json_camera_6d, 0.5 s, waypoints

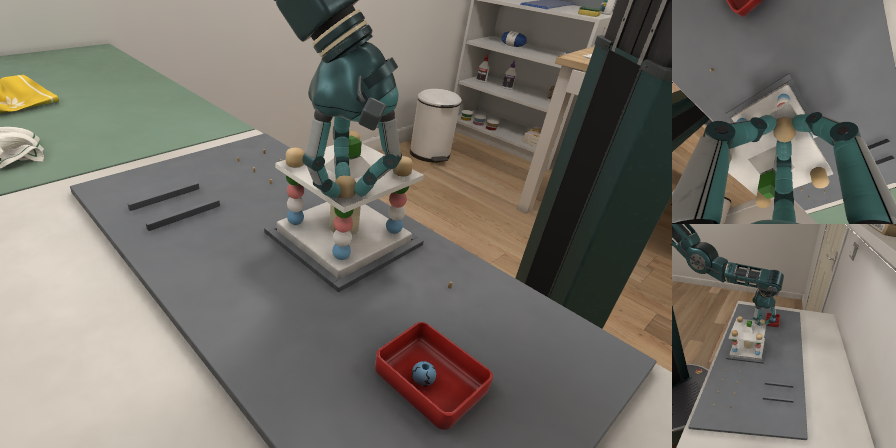R 12 -52 573, -5 83 56, -94 -23 26, 22, tips 0 -19 151, 17 10 152, -16 9 151. Base. Camera 429, 5 -83 -56
{"arm": {"position": [0.012, -0.052, 0.573], "rotation": [-0.349, 0.506, -0.788, -0.936, -0.234, 0.265], "gripper": 0.022, "thumb": [0.000, -0.019, 0.151], "index": [0.017, 0.010, 0.152], "middle": [-0.016, 0.009, 0.151]}, "base": [0.000, 0.000, 0.000]}

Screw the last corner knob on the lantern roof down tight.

{"arm": {"position": [0.012, -0.052, 0.574], "rotation": [-0.992, 0.017, -0.125, -0.112, -0.564, 0.818], "gripper": 0.006, "thumb": [0.000, -0.006, 0.146], "index": [0.000, 0.000, 0.142], "middle": [0.000, 0.000, 0.142]}, "base": [0.000, 0.000, 0.000]}
